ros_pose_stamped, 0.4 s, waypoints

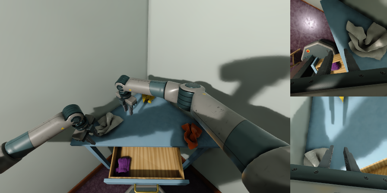R 613 113 895, 0 0 -100, -61 -79 0, 36. L 428 297 880, -2 -7 -100, 98 -20 0, 39. Base. Head 0 49. Camera 134 3 1597, 66 0 -75, 0 -100 0
right_pose: {position: {x: 0.6131, y: 0.1134, z: 0.8952}, orientation: {x: 0.947, y: -0.323, z: 0.001, w: 0.001}}
right_gripper: {position: 0.0358}
left_pose: {position: {x: 0.4279, y: 0.2974, z: 0.8797}, orientation: {x: 0.774, y: 0.632, z: -0.029, w: 0.022}}
left_gripper: {position: 0.0385}
base: {forward: 0.0000, left: 0.0000, turn_left: 0.000}
head: {pan: 0.000, tilt: 0.848}

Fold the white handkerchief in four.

right_pose: {position: {x: 0.6197, y: 0.1025, z: 0.8923}, orientation: {x: 0.913, y: -0.408, z: 0.004, w: 0.001}}
right_gripper: {position: 0.0328}
left_pose: {position: {x: 0.4561, y: 0.2996, z: 0.8719}, orientation: {x: 0.594, y: 0.802, z: -0.035, w: 0.045}}
left_gripper: {position: 0.0355}
base: {forward: 0.0001, left: 0.0000, turn_left: 0.000}
